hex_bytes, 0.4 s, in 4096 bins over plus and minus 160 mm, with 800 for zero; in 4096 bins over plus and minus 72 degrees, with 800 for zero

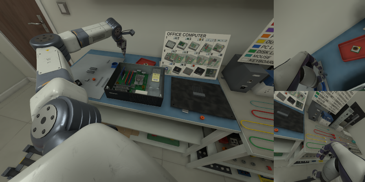R 454 320 -6, 0 100 0, 71 0 70, 37, tips 15 20 124, 24 73 125, 6 73 125, -10 40 66, -22 39 60. L -98 372 732, 0 100 0, -16 0 -99, 5, tips 16 -33 124, 17 -61 126, 7 -45 62, -10 -43 56, -22 -42 51. Base. Head 45 48. Camera 507, 0 74 67, 100 0 0

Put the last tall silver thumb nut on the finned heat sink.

8008008008008008009C2800800800800800800800800800800800800800800800A9EA8377D8007FE3EBFFF800800800800800800800800800800800800800800800800800800800800
